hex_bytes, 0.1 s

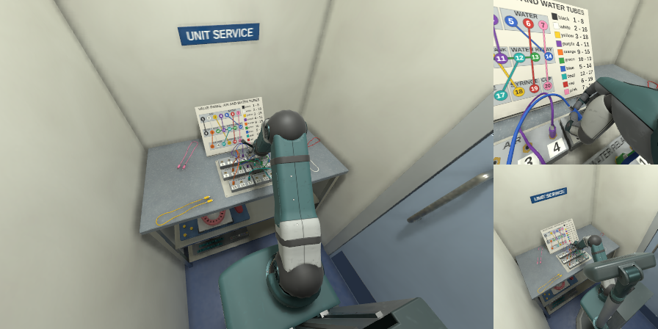R 16 670 743, -48 83 30, 49 -3 87, 1, tips 18 34 107, 18 56 108, 6 45 63. Base. Head -19 47. Camera 740, 0 73 68, 100 0 0

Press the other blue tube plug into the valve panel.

8048118207E4892874FFF800800800800800800800800800800800800800800
